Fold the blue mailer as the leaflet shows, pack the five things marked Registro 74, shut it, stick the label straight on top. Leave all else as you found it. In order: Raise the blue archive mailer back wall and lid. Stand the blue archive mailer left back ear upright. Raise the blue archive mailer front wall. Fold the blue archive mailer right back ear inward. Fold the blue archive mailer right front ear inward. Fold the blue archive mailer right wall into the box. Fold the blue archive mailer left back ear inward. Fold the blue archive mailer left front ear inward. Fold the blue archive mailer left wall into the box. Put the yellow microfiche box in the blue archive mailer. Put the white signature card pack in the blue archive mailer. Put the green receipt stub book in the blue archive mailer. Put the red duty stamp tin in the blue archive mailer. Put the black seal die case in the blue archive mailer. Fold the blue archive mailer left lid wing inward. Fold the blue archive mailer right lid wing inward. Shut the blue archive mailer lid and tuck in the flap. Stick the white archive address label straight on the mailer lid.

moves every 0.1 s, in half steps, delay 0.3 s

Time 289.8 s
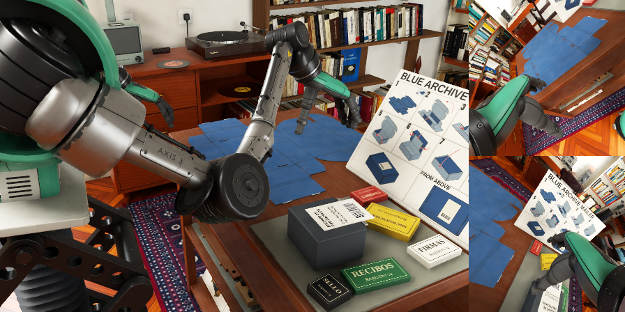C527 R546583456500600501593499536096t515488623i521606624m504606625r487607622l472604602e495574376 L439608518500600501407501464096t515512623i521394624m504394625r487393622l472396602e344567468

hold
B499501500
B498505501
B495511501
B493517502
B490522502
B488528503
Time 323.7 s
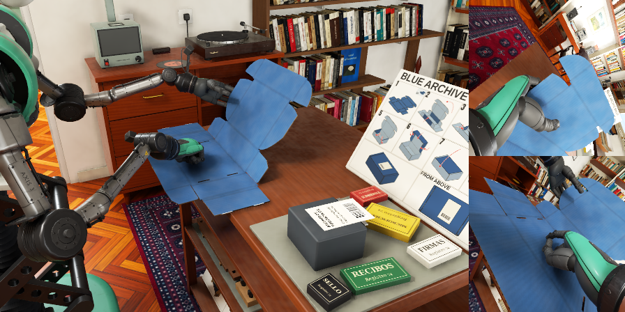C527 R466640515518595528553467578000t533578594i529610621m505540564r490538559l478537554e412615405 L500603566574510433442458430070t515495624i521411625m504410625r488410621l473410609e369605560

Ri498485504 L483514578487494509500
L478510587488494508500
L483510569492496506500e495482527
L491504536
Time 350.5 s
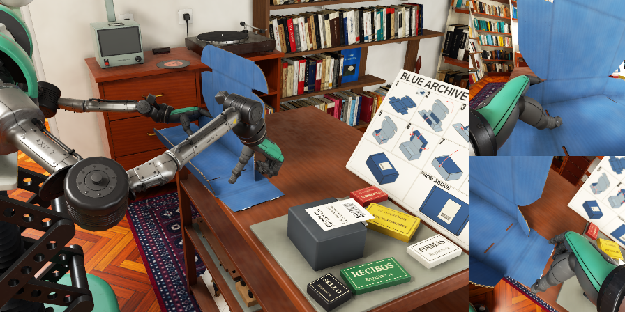C527 R510620467472596504581521555071t515488623i515604624m506544574r490540566l479539560e445583392 L476631554560560448421540454072t522493625i521404625m504408625r488412621l472410609e344605568

R514548515487496502500
R503548501
R500540500
R500524500
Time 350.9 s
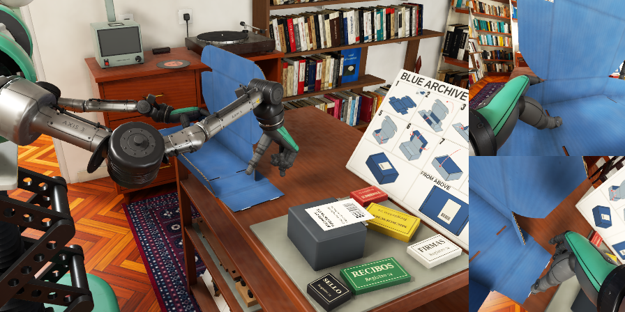C527 R519623476469593480576537553071t515488623i515604624m506544574r490540566l479539560e455578414 L476631554560560448421540454072t522493625i521404625m504408625r488412621l472410609e344605568

R500514500
Ri501503499
Ri501504499
Ri501505498
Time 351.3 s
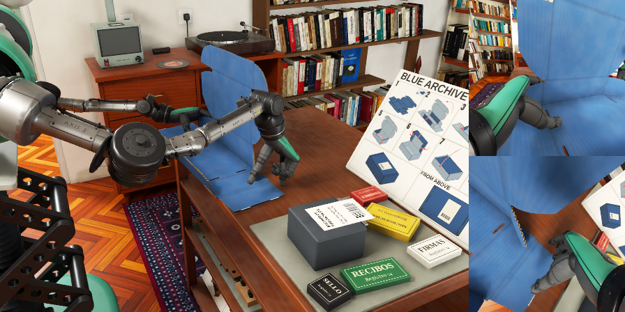C527 R519629476470593479576537553070t515488623i515603625m506544574r490540566l479539560e454580416 L476631554561560448421540454071t522493625i521404625m504408625r488412621l472410609e344605568

Ri501506498
Ri501506498
Ri501506498
Ri501507498
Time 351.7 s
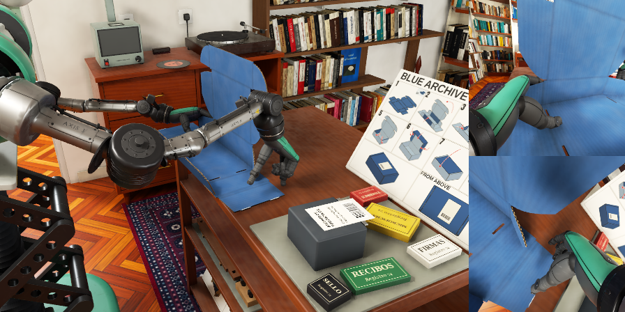C527 R519630476471593480577536553070t515488623i515603624m506544574r490540566l479539560e454580415 L476631554561560448421540454071t522492625i521404625m504408625r488412621l472410609e344605568

hold
Ri502508497
hold
R493514495i502508497 L500512496
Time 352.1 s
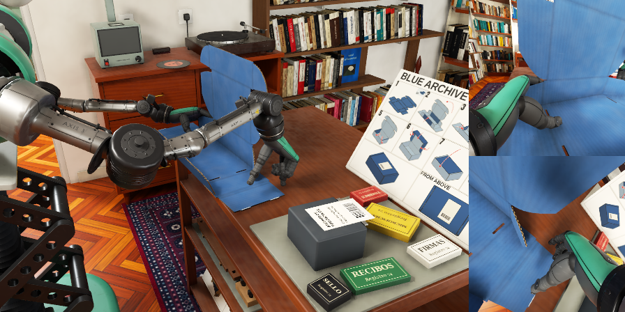C527 R519630476471593480577536553070t515488623i515603625m506544574r490540566l479539560e454581415 L476631554561560448421540454071t522492625i521404625m504408625r488412621l472410609e344605568

R480514487 L500510496
R474512484497502504500i502507497 L500508496
R475512486497504504500i502503499
R480510487498504505500i502497501
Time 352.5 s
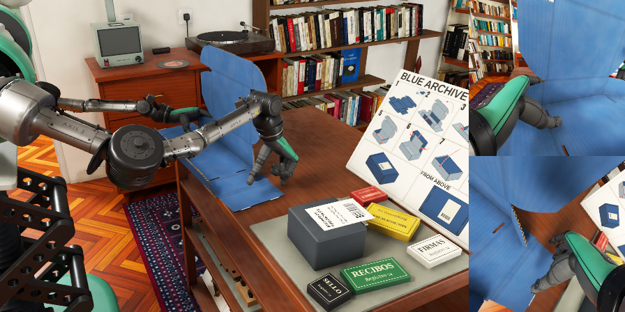C527 R518630475471594480577535553073t515488623i515609622m506544574r490540566l479539560e453581413 L476631554561560448421540454071t522492625i521404625m504408625r488412621l472410609e344605568

R480510487498504505500i501492504
R480510487498506505500i501489505 L498510496
R480510487496506506500i500486506 L497510495
R480510487496506506500i500483506
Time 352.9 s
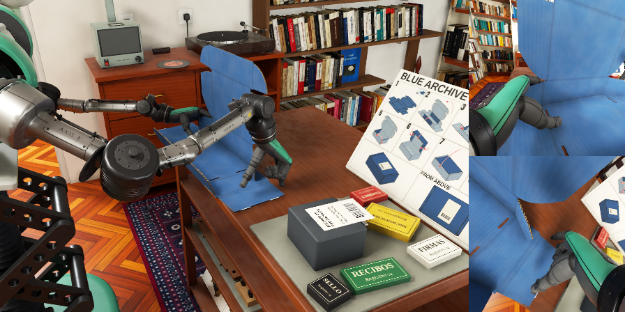C527 R514630473471594481579535551077t515488623i516616619m506544574r490540566l479539560e451583408 L476631554561560448421540454071t521493625i521404625m504408625r488412621l472410609e344605568

R480510487i500483506
R479512486496506506500i500483505 L498510496
R480512487496506506500i500484504
R487504491504504504500i501486504 L497510499
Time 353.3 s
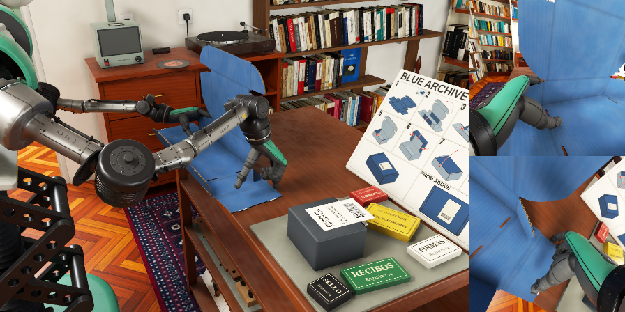C527 R511630472470594482580535548074t515488623i516610622m506544574r490540566l479539560e450584406 L475631554560560448421540454072t521493625i521405625m504408625r488412621l472410609e343605568

R494492496515498499500i501488503
R499484503527494496500e488500462 L499512498
R498482505532492493500i500502500 L499514498
R496486504534494492500i499511498 L499516498
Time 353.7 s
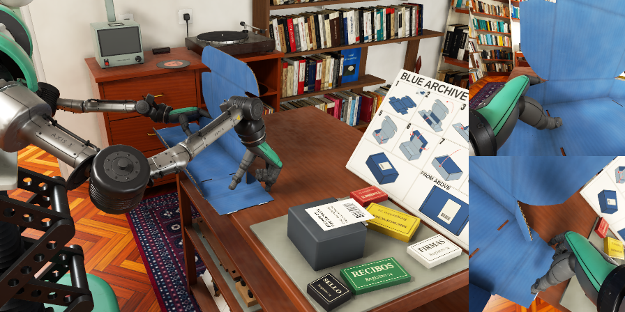C527 R508630470470594485582534547067t515488623i516597626m506544574r490540566l479539560e449585402 L475631554560560448420540455073t522494625i521405625m504408625r488412621l472410609e343605568

R493490504534494492500i499512497 L499518498
R495492503535494489500i499509497 L499520498
R495494503535492489500
R496496502526494494500
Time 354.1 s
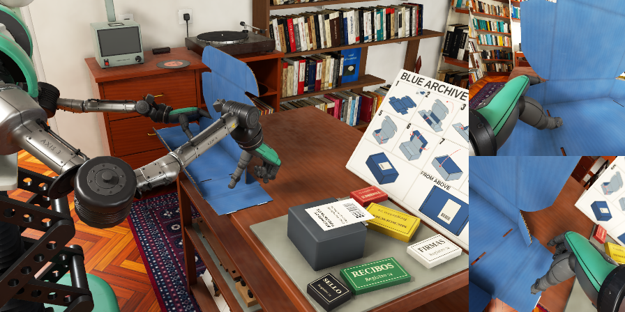C527 R508626472476597505581517557068t515488623i516599626m506544574r490540566l479539560e445585393 L475631554560560448420540455073t523494625i521405625m504408625r488412621l472410609e343605568

R498498501514498497500
hold
hold
hold
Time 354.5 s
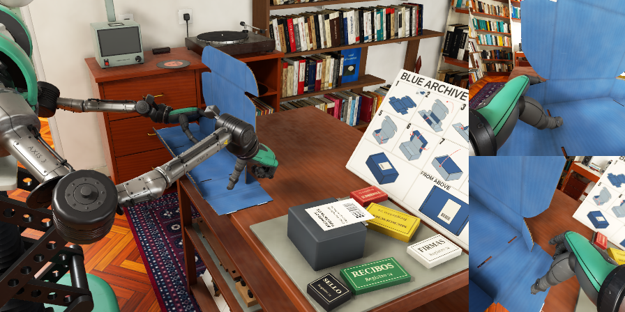C527 R507625473481595524578500562071t515488623i515604624m506544574r490540566l479539560e439587386 L475631554560560448420540455072t524494625i522405625m504408625r488412621l472410609e343605569

R485502523497494499500
R465500542494486496500
R451500536489476492500
R447500515488472490500
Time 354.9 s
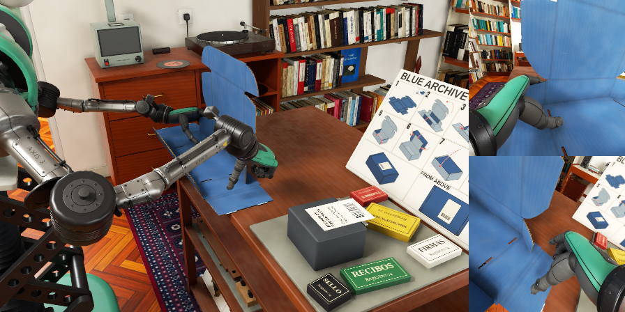C527 R507625473481595525579499562071t515488623i515604624m506544574r490540566l479539560e439587385 L475631554560560448420540455072t524494625i522405625m504408625r488412621l472410609e343605569

R452502502491466491500 L500516496
R458502501496464496500
R466500508500462500500
R471500519500462500500
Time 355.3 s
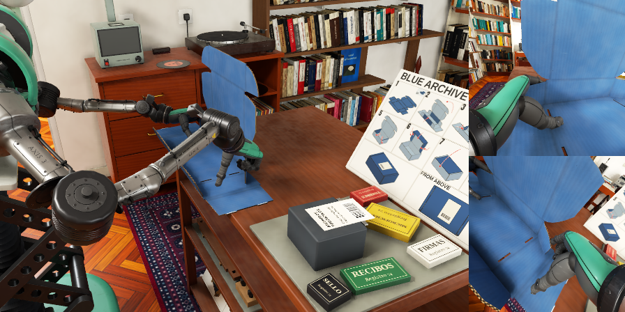C527 R497625478484597515567500574071t515488623i515604624m506544574r490540566l479539560e439588386 L475631554560560447420540455072t524494625i522405625m504408625r488412621l472410609e343605569

R478500529498462496500i501503499
R484498539496464493500
R490498552495472489500
R496498560496482487500i502504499
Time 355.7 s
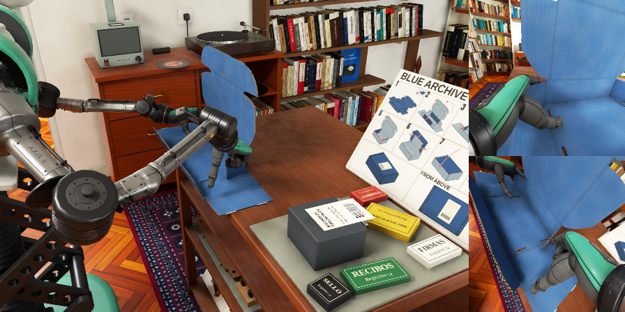C527 R490625480483598510546499589071t515488623i514604624m506544574r490540566l479539560e439587385 L475631554560560448420540455072t524494625i522405625m504408625r488412621l472410609e343605569

R499500543497492490500i501504499
R501500515498500496500
R498502474503514505500i500503499
R496504446505526511500
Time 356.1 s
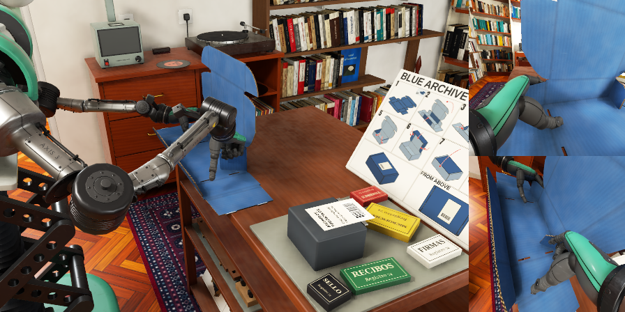C527 R488624490489599504529500596071t515488623i516605624m506544574r490540566l479539560e443589394 L475631554560560448420540455072t524494625i522405625m504408625r488412621l472410609e343605569

R495504436505532511500
R497502445504534509500i499500500
R499502458502536508500i500498501
R501502466500536504500i500498501
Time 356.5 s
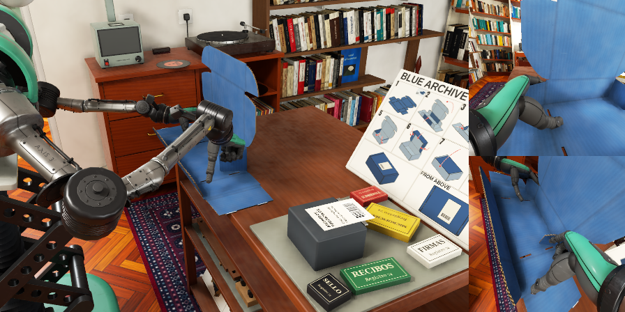C527 R487625484486599507540499592073t515488623i516608623m506544574r490540566l479539560e441589390 L475631554560560447420540455072t524494625i522405625m504408625r488412621l472410609e343605569

R500500473500536500500i500498501
R497500477499536498500e485484470
R495500480497536499500e488486477
R496500482495534498500
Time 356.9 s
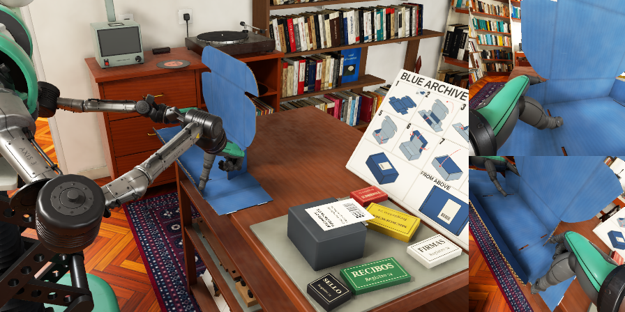C527 R487625476485598512562500579072t515488623i516606623m506544574r490540566l479539560e435586380 L475631554560560447420540455072t524494625i522405625m504408625r488412621l472410609e343605569

R499500489497522499500
hold
R503502501500502500500
hold
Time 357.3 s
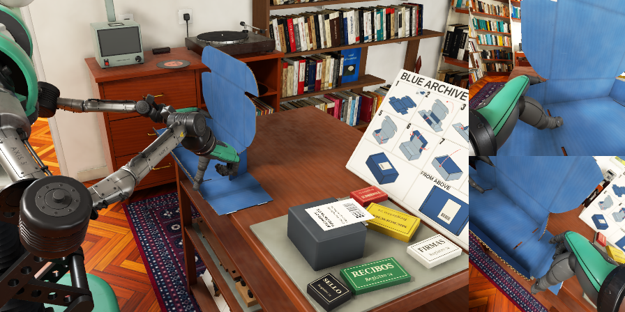C527 R486624472489598514579500562072t515488623i515606624m506544574r490540566l479539560e432584375 L475631554560560447420540455072t524494625i522405625m504408625r488412621l472410609e343605569

hold
hold
R493502508498512501500
R485502514500524500500
R483500520500530500500
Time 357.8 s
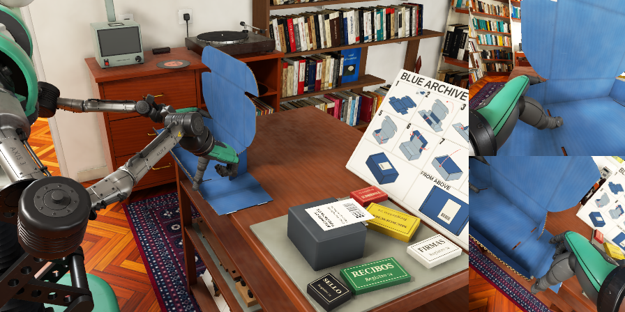C527 R486624472490598514580500560072t515488623i515606624m506544574r490540566l479539560e432584374 L475631554560560447420540455072t524494625i522405625m504408625r488412621l472410609e343605568

R490500521500528500500
R508500525
R523502529
R532502533
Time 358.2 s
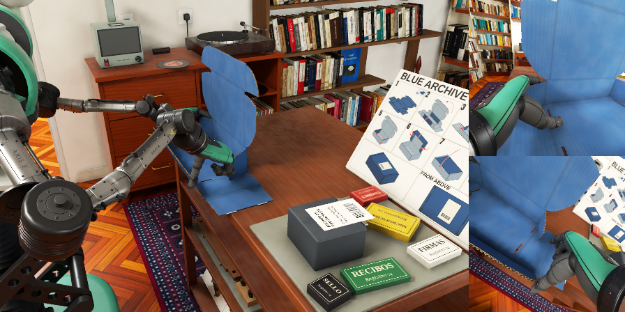C527 R483625474491598516587500549072t515488623i515606624m506544574r490540566l479539560e432586376 L475631554560560447420540455072t524494625i522405625m504408625r488412621l472410609e343605569

R529502535
R517504525
R506506513499502498500t505503502
Rt504503501
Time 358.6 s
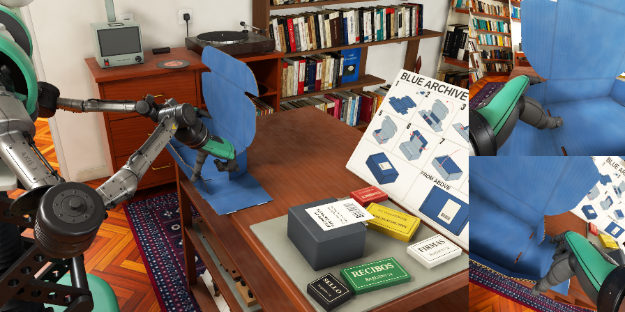C527 R487624479492598516590500543074t512486622i515606624m506544574r490540566l479539560e434591383 L475631554560560448420540455072t524494625i522405625m504408625r488412621l472410609e343605568

Rt504503501
hold
hold
hold
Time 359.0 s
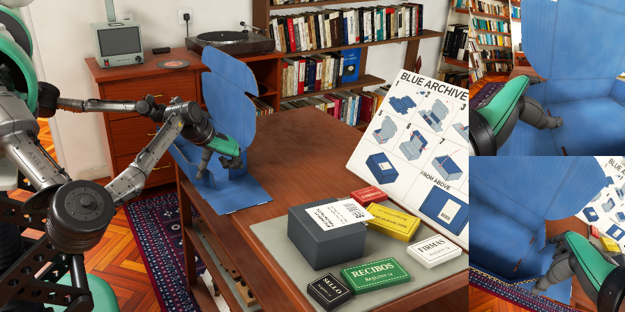C527 R489624482493598516590500543073t514487623i515606624m506544574r490540566l479539560e436592387 L475631554560560447420540455072t524494625i522405625m504408625r488412621l472410609e343605568

hold
R512502505500514500500
R521504510500526500500
R522504513500534500500t502501500
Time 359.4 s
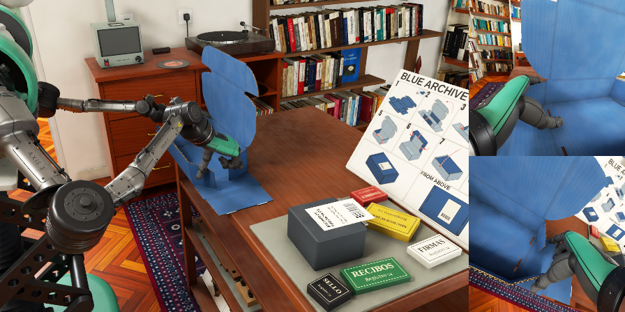C527 R489624482493598516591500543071t516488623i515606624m506544574r490540566l479539560e435592387 L475631554560560447420540455072t524494625i522405625m504408625r488412621l472410609e343605568

R519504515500534500500
R514502520500536500500t501500500
R510502524497534499500
R498502532493534499500t500500499
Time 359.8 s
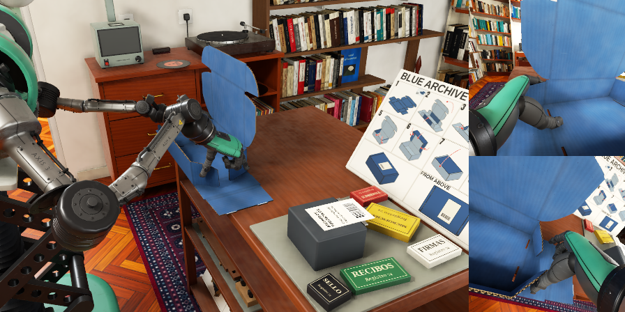C527 R492625484495598517596500526071t517488623i515606624m506544574r490540566l479539560e436595391 L475631554560560447420540455072t524494625i522405625m504408625r488412621l472410609e343605568

R486500543491532500500t501500499
R473500545491522500500t502499499
R467498541490510498500t501497499e509504549
R477500525
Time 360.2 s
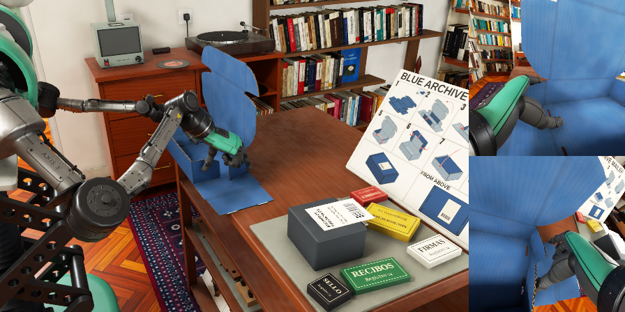C527 R493625489499599516600500503072t514487622i515606624m506544574r490540566l479539560e437599401 L475631554560560448420540455072t524494625i522405625m504408625r488412621l472410609e343605568

R494500505497498499500t503497498
R515500472505486502500
R531498445512474501500
R531494436515468499500t501499500
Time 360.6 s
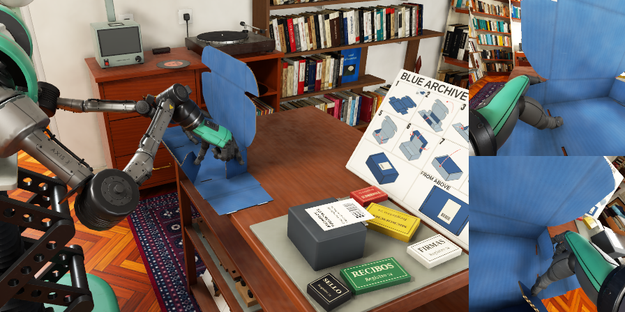C527 R488625495501599511600499496074t515486621i515606624m506544574r490540566l479539560e439600411 L475631554560560447420540455072t524494625i522405625m504408625r488412621l472410609e343605568

R522490440517466498500t499502502
R514488446519468497500t497503503
R511492445521470496500t497506504i500498501
R504502440522478496500t498507503i500497501m500500499r500500499l500500499
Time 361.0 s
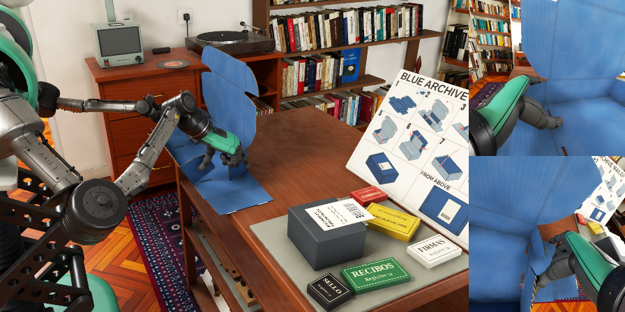C527 R492624485499598518599499514075t518484620i515606624m506544574r490540566l479539560e437598398 L475631554560560448420540455072t524494625i522405625m504408625r488412621l472410609e343605569

R498510434523484497500t499506502m500500498r500500498l500500498
R495516431525486501500t500503501i500497501m500499500r500499500l501500500e460430410
R495516431525486501500t500503501i500498501m500499500r499500500
R495516431525486501500m500500499r500500499l500500499
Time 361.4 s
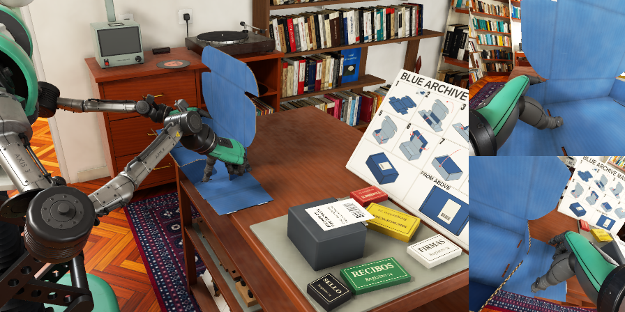C527 R493623474497595532595492532067t515491624i515602625m506544574r490540566l478539559e431590379 L475631554560560447420540455072t524494625i522405625m504408625r488412621l472410609e343605569

R492516435525486501500t500502500i500497500m500501501r500500501l500500501
R494514447520490499500i500497500
R495514462516494501500t500501499i500496499r500500501
R495514471513494500500t500502499
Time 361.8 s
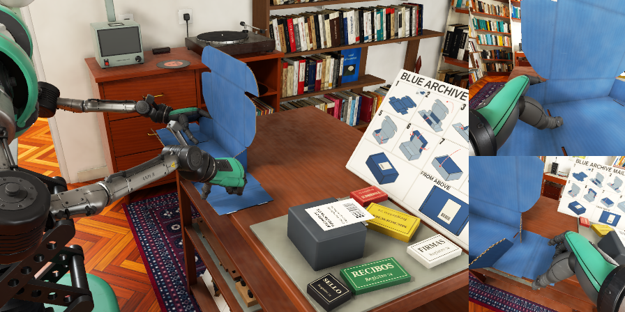C527 R491626461493588547591487539062t515495625i515600626m506543573r490540565l479539558e423574362 L475631554560560447420540455072t524494625i522405625m504408625r488412621l472410609e343605569

R495514471512496501500t500503500i500496500
R495516476509498500500t500504500
R491518482509498500500i500495501m500500499r500500499l500500499
R488520479512498501500t499500500i500499500r500501500
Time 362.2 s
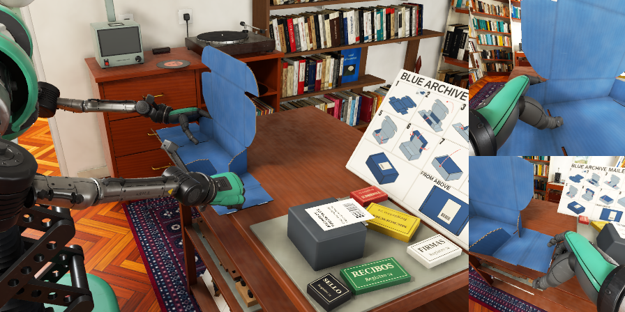C527 R490628453491582556589481542057t515497624i516595625m506544575r490540566l479539560e423559358 L475631554560560447420540455072t524494625i522405625m504408625r488412621l472410609e343605568

R488522470513498500500t499504500i499498500r500501500
R485526465515498499500t500502500i500498500r500500499
R484528463515496499500t500500499i499500500r500499500l500500501
R485526470513496500500t500503500i500497500m500500501
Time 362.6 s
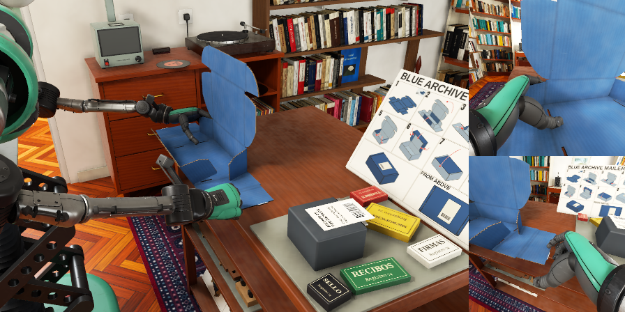C527 R488632448490578562588479541053t515500625i516591626m506544574r490540566l479539559e419562356 L475631554560560447420540455072t524494625i522405625m504408625r488412621l472410609e343605568

R492516484t500504500i500497500r500500501
R498506496503500501500t500503500i500498500m500500499r500501499l501500499
Rm500499500r500501500l501500500
Rt500501500i500499500
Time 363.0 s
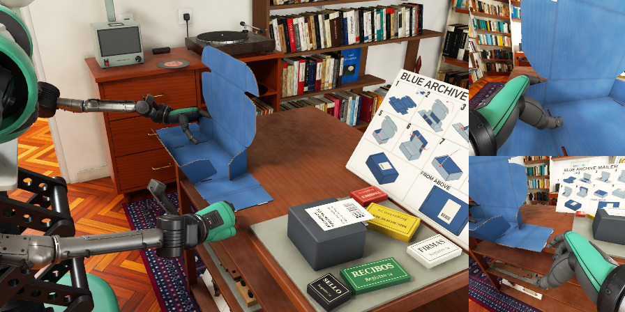C527 R485636442489572569587474541049t515503624i515589626m506544574r490540566l478539560e404579357 L475631554560560447420540455072t524494625i522405625m504408625r488412621l472410609e343605568

Ri500501500m500500501r500500501
Rt500503500i500498500m500500499r500499500l500500499e492512506
R501500502t500503500m500500498r500500498l500500498e480532514
Rm500500497r500500497e472546521
Rt500499500i500501500m500500501r500500501l500500501e469552527
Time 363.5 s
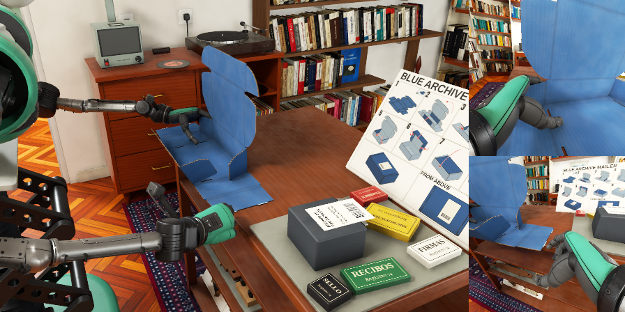C527 R485637441489572569588474541045t515506624i515588626m506543574r490540566l479539560e402581357 L475631554560560447420540455072t524494625i522405625m504408625r488412621l472410609e343605568

Rt500499500i500501500r500500502e470554533
Re469556540
R501508502501500502500e471558546
R500524504504498503500e480552546
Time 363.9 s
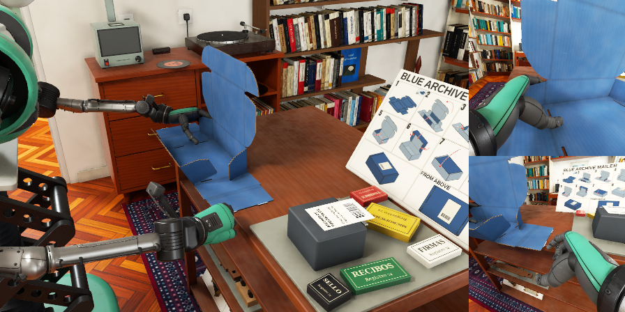C527 R485636442489572569588474541042t515508624i515586626m506543573r490540565l479539559e397589361 L475631554560560447420540455072t524494625i522405625m504408625r488412621l472410609e343605568

R498540510506498504500e490540538
R493542517506498504500
R490534525505498502500
R486520534
